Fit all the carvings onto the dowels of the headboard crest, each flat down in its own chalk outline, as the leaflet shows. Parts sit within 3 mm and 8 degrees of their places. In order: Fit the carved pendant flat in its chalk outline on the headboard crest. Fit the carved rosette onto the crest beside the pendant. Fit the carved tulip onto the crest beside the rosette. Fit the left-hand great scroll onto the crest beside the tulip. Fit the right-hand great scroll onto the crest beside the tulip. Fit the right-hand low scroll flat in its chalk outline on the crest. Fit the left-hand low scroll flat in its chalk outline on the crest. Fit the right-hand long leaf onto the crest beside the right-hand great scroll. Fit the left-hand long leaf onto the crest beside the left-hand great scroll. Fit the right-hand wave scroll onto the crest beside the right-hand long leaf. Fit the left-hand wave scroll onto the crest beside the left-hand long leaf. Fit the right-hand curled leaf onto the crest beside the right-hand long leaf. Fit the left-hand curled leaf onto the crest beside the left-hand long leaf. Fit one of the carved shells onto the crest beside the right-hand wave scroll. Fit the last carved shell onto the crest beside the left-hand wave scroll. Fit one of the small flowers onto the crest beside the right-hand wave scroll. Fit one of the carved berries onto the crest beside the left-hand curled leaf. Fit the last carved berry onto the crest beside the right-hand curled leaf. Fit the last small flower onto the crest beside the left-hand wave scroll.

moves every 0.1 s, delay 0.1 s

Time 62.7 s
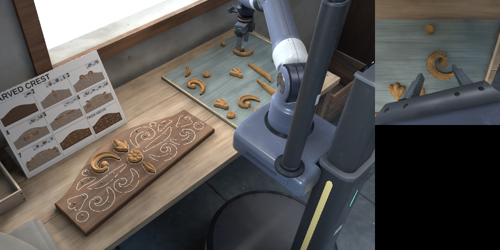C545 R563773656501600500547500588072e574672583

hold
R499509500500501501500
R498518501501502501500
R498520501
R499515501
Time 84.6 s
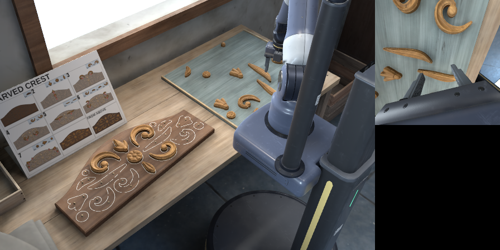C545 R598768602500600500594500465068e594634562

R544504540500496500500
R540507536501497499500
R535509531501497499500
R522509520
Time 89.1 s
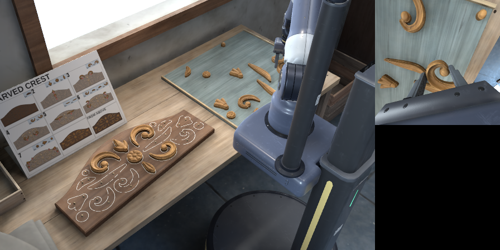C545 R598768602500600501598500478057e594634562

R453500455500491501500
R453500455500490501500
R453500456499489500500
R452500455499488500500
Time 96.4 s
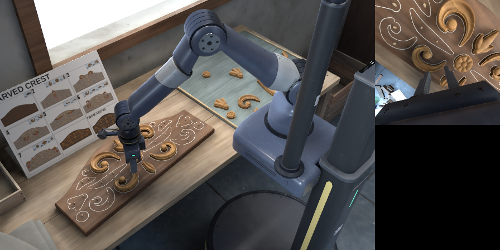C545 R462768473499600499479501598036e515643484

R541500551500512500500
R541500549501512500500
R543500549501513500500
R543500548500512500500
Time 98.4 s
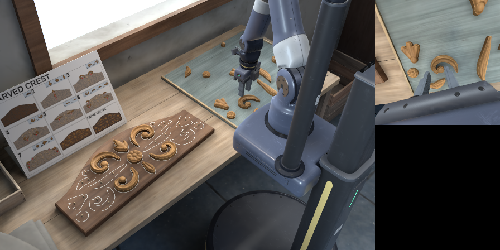C545 R563768569499600499567501574036e570627551

R554505534501512499500
R551508530500511499500
R543510525500509499500
R528509517500506499500
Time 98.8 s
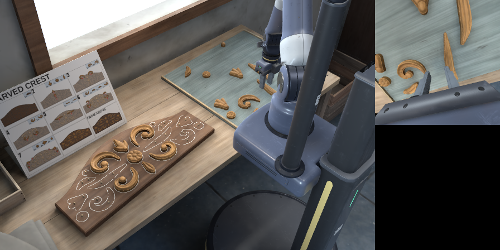C545 R585771582499600499578501562036e586631559

R514506510501503499500
R505503504
hold
R500500500500500500500
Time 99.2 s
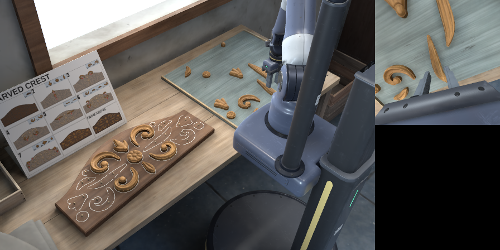C545 R589773585500600500580500560036e588633561

hold
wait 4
R499500499
hold
hold
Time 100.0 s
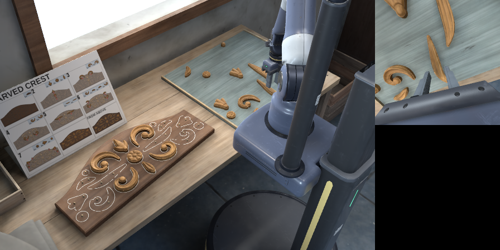C545 R588773585500600500580500560036e588633561

hold
R500508500
R500517500
R500519500501500501500
R500516500
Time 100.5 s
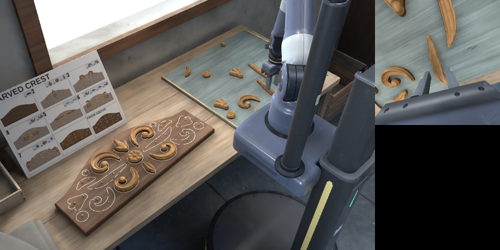C545 R588778585500600500580500560036e588637565

R500511500
R500507500
hold
hold
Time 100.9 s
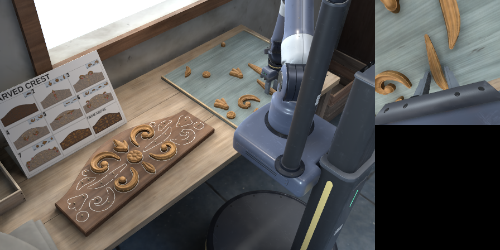C545 R588782585499600501580500560036e589640568

R500499499500500500464
hold
hold
hold
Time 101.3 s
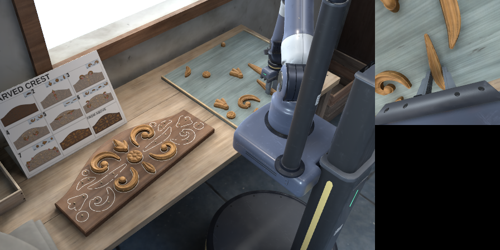C545 R588782585499600501580500560026e589640568

hold
hold
R500492500
R500484500
R499475499
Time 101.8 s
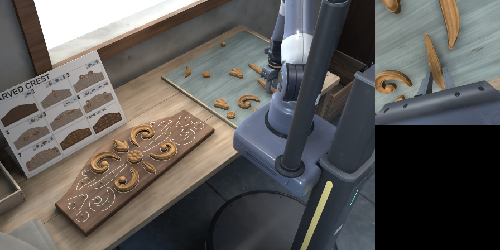C545 R588779585499600501580500560026e589638565

R497470496500498500500
R486473490500490500500
R474481483500481500500
R460490475500473500500
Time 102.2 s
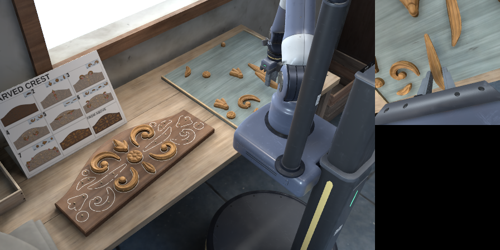C545 R582768581499600501571500571026e584628556

R451497468499467500500
R447500465499465500500
R447500466500466500500
R445500465500467501500
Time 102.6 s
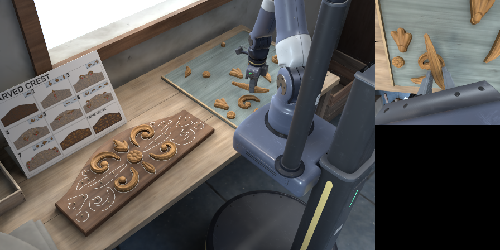C545 R563767568500600500533500594026e572626551

R446500464499468501500
R446500465499470501500
R446500465500471501500
R447500465500473501500
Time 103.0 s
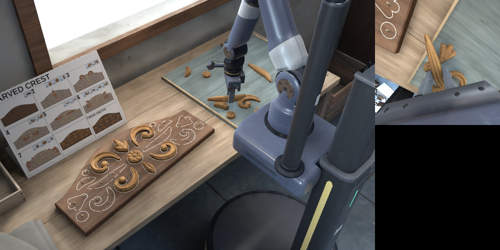C545 R537767551500600500481500598026e549626538

R446500465499475500500
R446500465499477500500
R446499466500479501500
R446499466500481501500
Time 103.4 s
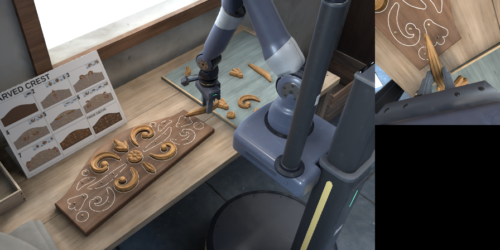C545 R514767535500600500448500585026e536627524

R446500466499483501500
R446502465499485501500
R448505466500487500500
R451508469500491500500
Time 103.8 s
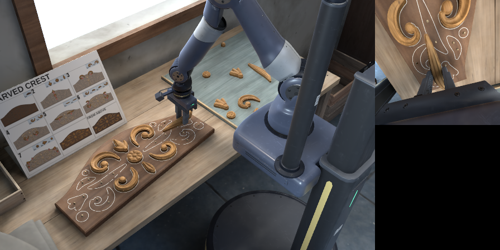C545 R491769520501600500429500571026e525632512

R459509474499494501500
R474508484499497501500
R487506492
R496503497
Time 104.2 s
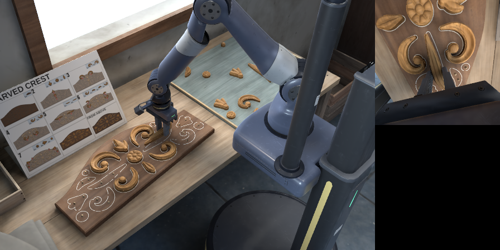C545 R478772512500600500425500566026e518639507

R499500499
hold
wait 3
R502499501
hold
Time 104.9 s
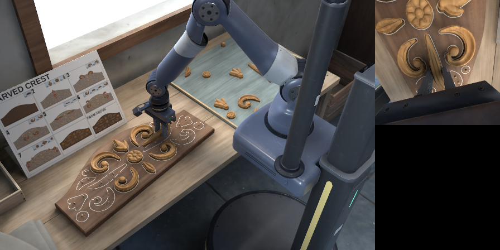C545 R478773511500600500425500567026e518639507

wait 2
R501500500
R501503500
R501505499
R501505499499500501500
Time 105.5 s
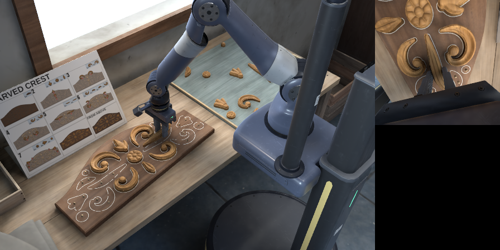C545 R478774511500600500425500567026e517640507

R501504500
R501504500
R501505500
R501505500
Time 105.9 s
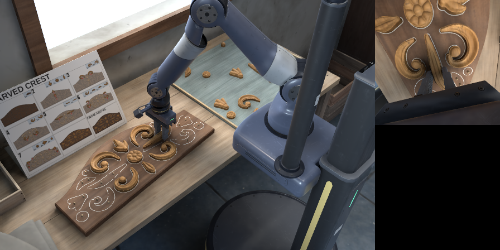C545 R478776511500600499425500567026e516641507

R501504500
R501504500
R501504500
hold
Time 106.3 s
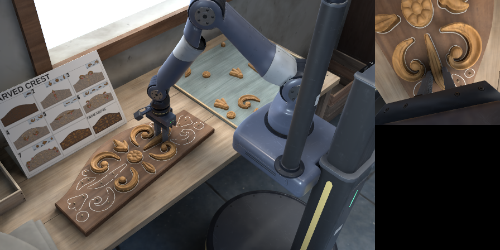C545 R478778511500600499425500567026e515643507

hold
R501500500500500500510
R501500500500500500504
hold
